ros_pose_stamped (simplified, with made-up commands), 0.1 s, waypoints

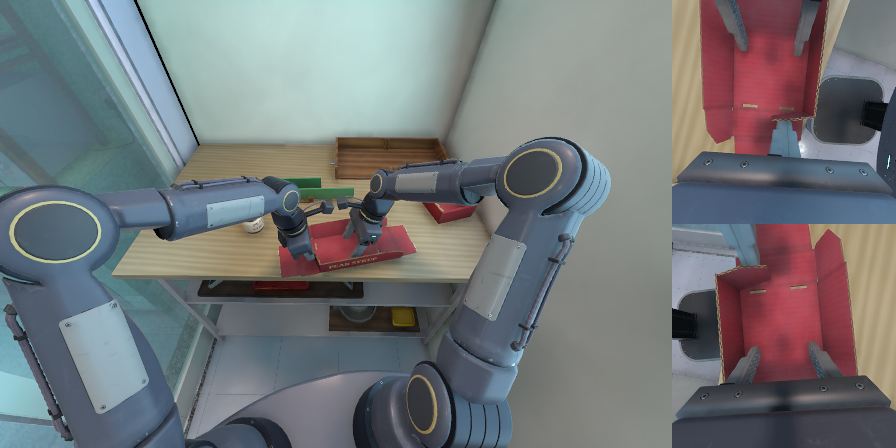R 475 -162 17, 1 38 -93, 100 -2 0, 70. L 449 -41 45, -1 -21 -98, -100 2 0, 0. Base. Camera 47 -18 608, 65 -15 -74, -23 -97 0
right_pose: {position: {x: 0.4753, y: -0.1617, z: 0.0174}, orientation: {x: -0.701, y: -0.687, z: -0.138, w: 0.135}}
right_gripper: {position: 0.0699}
left_pose: {position: {x: 0.4487, y: -0.0414, z: 0.0454}, orientation: {x: 0.696, y: -0.710, z: 0.073, w: 0.078}}
left_gripper: {position: 0.0000}
base: {forward: 0.0000, left: 0.0000, turn_left: 0.000}

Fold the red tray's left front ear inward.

right_pose: {position: {x: 0.4748, y: -0.1615, z: 0.0071}, orientation: {x: -0.701, y: -0.687, z: -0.136, w: 0.134}}
right_gripper: {position: 0.0700}
left_pose: {position: {x: 0.4522, y: -0.0649, z: 0.0448}, orientation: {x: 0.696, y: -0.710, z: 0.075, w: 0.076}}
base: {forward: -0.0003, left: 0.0000, turn_left: 0.000}
